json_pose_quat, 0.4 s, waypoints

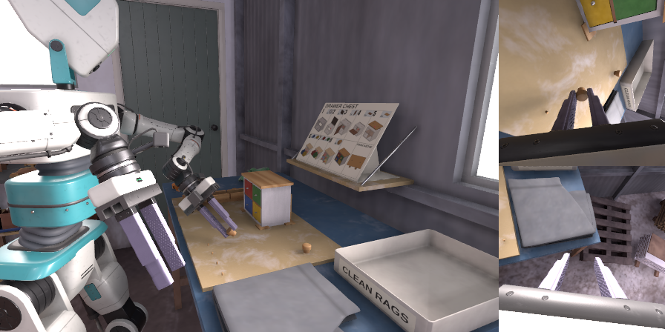R 451 -363 183, 45 -14 -88, 0 -99 15, 55. L 497 48 59, 68 -19 -71, 72 -3 70, 25. Base. Camera 601 -770 448, -5 97 -22, 100 5 0
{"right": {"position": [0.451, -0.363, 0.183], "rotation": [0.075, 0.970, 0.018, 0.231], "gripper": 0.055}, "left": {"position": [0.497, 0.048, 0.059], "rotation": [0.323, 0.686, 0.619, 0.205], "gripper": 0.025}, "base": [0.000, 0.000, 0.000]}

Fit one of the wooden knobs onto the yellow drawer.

{"left": {"position": [0.520, 0.135, 0.058], "rotation": [0.306, 0.710, 0.478, 0.417], "gripper": 0.020}}
